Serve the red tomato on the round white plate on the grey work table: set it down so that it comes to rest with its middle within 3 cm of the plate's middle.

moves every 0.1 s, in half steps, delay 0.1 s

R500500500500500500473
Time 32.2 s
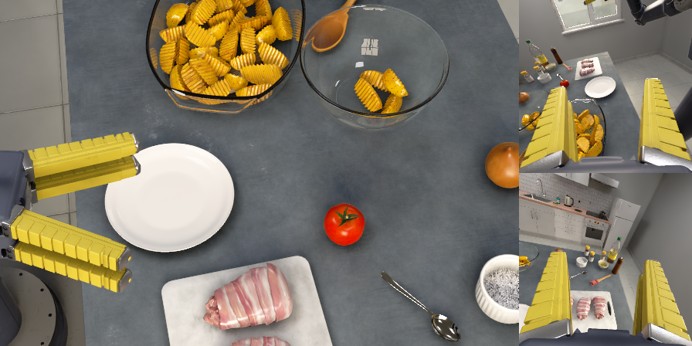C557 R468663343599512504506482402110e369705283 L438704491508521403400506493110e381758566

R508516503
R520544509
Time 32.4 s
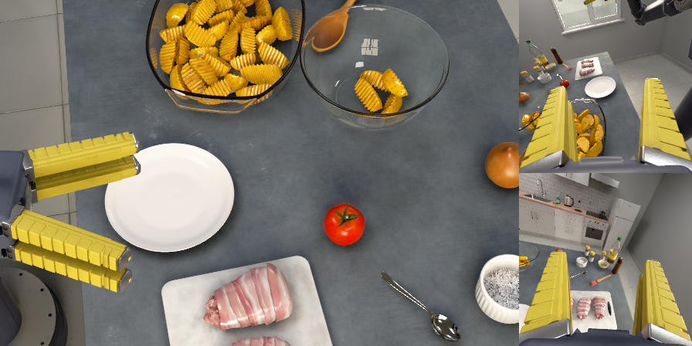C557 R469664343599512504506482402110e369705283 L438704491508521403400506493110e381758566

R533568519
R540582530
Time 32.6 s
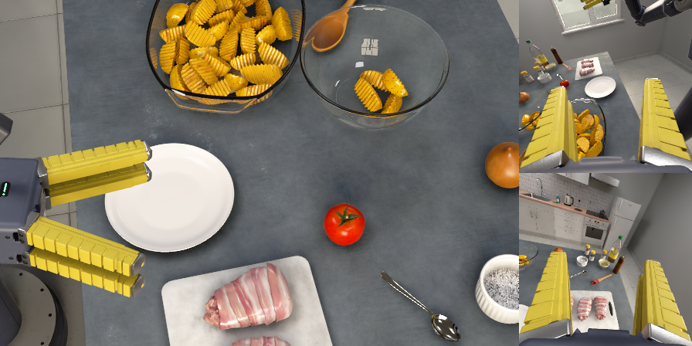C557 R473671345599512503506482402104e370708283 L438704491508521403400506493110e381758566

R540580538e518504505
R537570538e526484501
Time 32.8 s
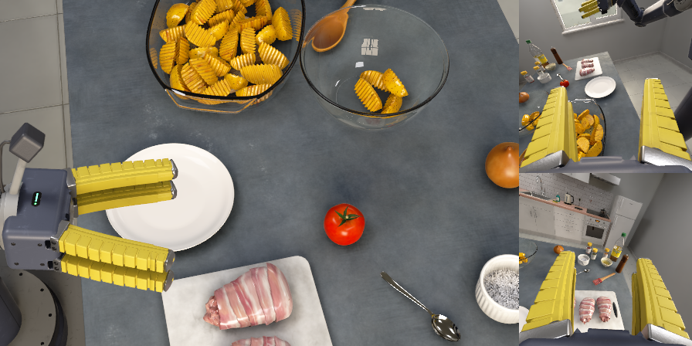C557 R477680349599512503505481402084e371708284 L438704491508521403400506493110e381758566

R534562536500500503500e531466497
R530552531501500508500e538472502
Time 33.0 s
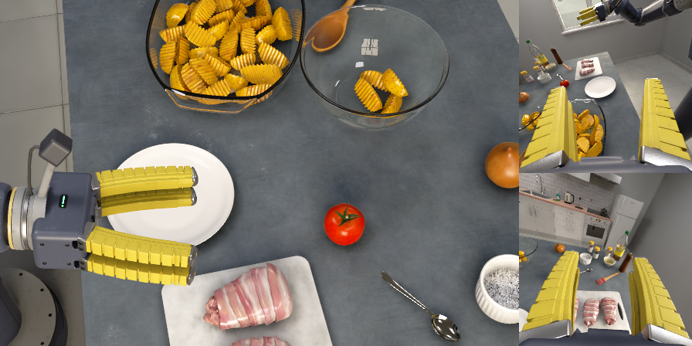C557 R482689354599513503505482402083e375705284 L438704491508521403400506494110e381758566

R528544527502500511500e544510514
R526540526501500513500e547550528
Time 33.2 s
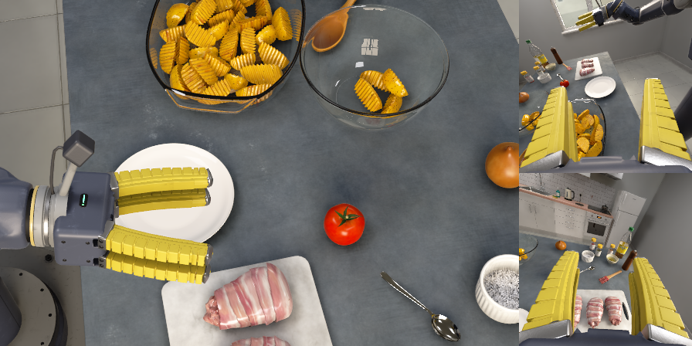C557 R484692356599516503506482402083e380706285 L438704491508521403400506494110e381758566

R525540527502500514500e551564536
R534550536504502522500e568572550
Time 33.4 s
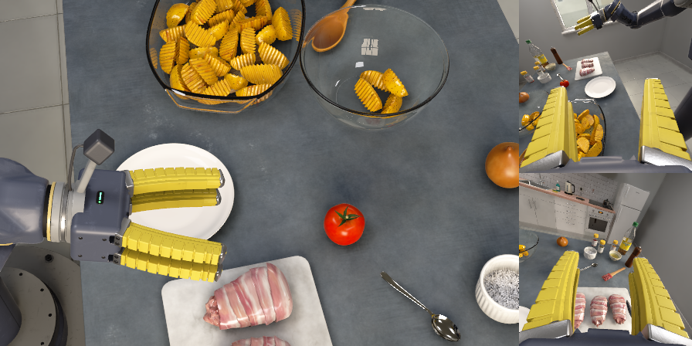C557 R487696359598521503506484402083e385713289 L438704491508521403400506494110e381758565

R544564548504502529500e591570566
R550570557505502535500e598556573
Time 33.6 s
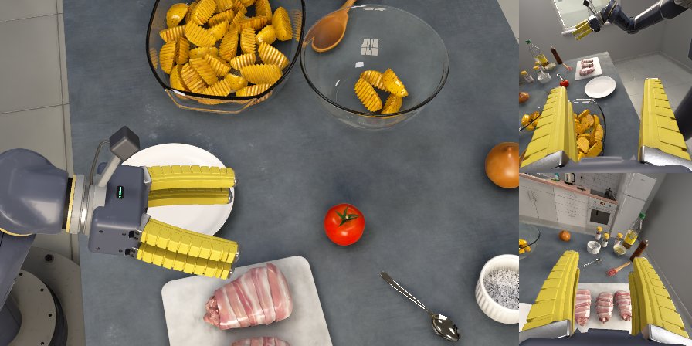C557 R493705366594535502507486401083e394721296 L439704491508521403400506494110e381758566

R550568557505502538500e596540575
R550566557504504537500
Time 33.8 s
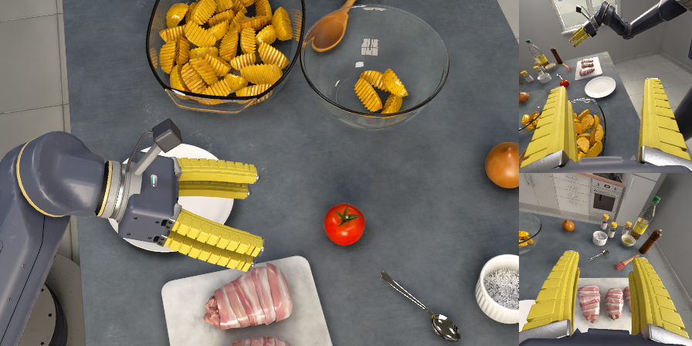C557 R497711371589545502508489401083e405726305 L438704491508521403400506494110e381758566

R552566558504504537500
R553566557506502536500
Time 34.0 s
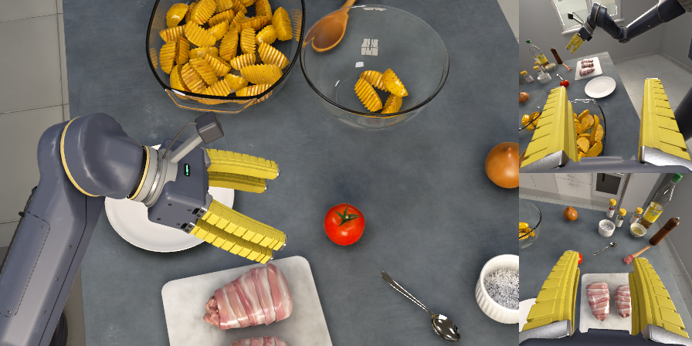C557 R503718377582557501508491401083e414728313 L438704491508521403400506494110e381758566

R553566554506502536500
R553566554505504535500e565508578
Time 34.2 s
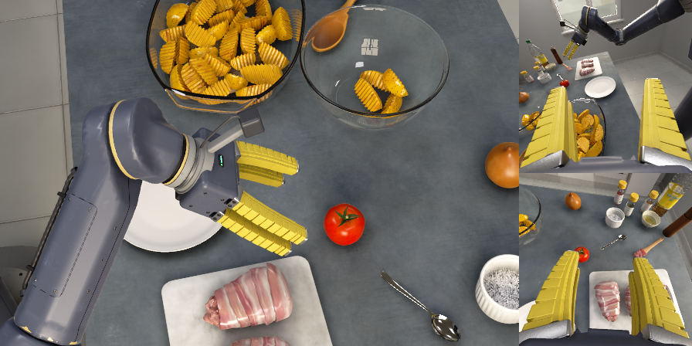C557 R509726383574567502508494401083e422729321 L438704491508521403400506494110e381758566

R553566554505504535500e563508581
R554568552504502532500e554506579
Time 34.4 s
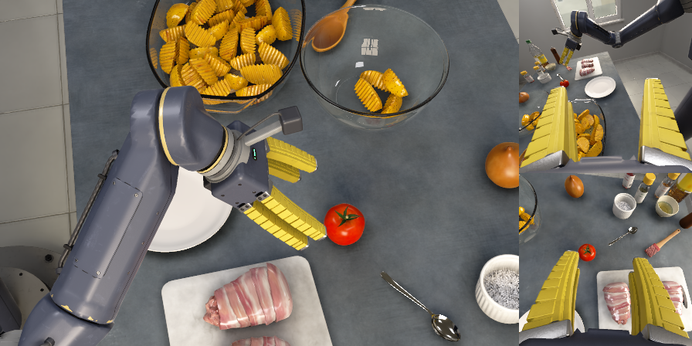C557 R515733390564577502507497400083e429730330 L438704491508521403400506494110e381758566

R556568549505502528500e548504578
R552560544503502519500e536508567
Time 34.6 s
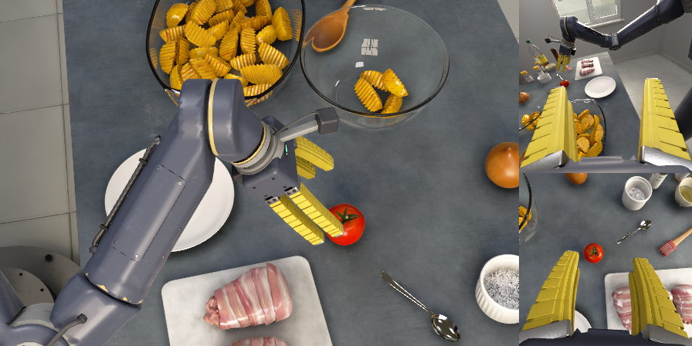C557 R521741395555584503507499400083e434731339 L438704491508521403400506494110e381758565

R543548533501502508500
R525530517
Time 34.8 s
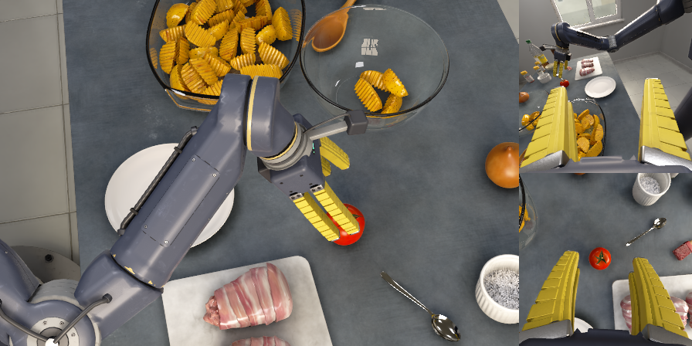C557 R526746399551586503506500400083e437731345 L438704491508521403400506494110e381758566

R508512506500500500500
hold
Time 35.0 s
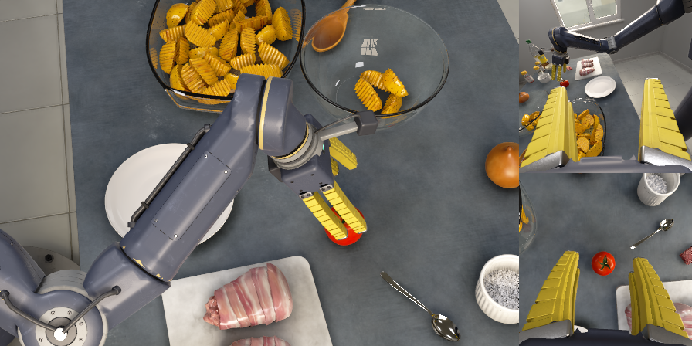C557 R527748400550586503506500400083e438732347 L438704491508521403400506494110e381758566

hold
R516530501
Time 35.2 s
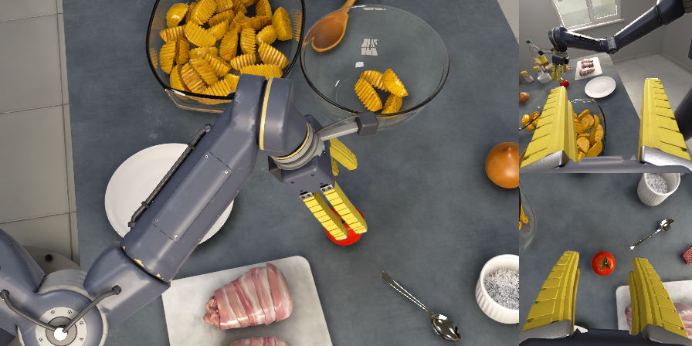C557 R527748400551586503506500400083e438732347 L438704491508521403400506494110e381758566

R530558506
R524570507
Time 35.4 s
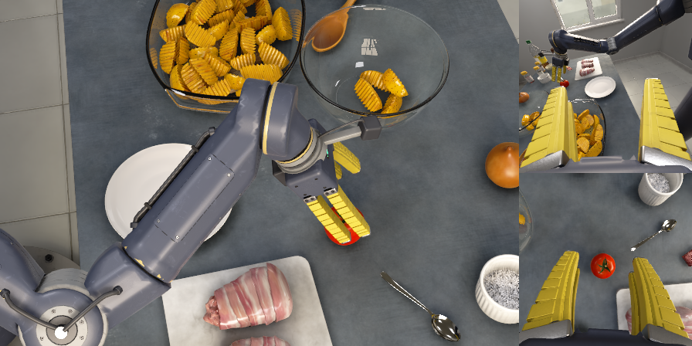C557 R530754401550586503506500400083e437734349 L438704491508521403400506493110e381758566

R512566504
R506554499
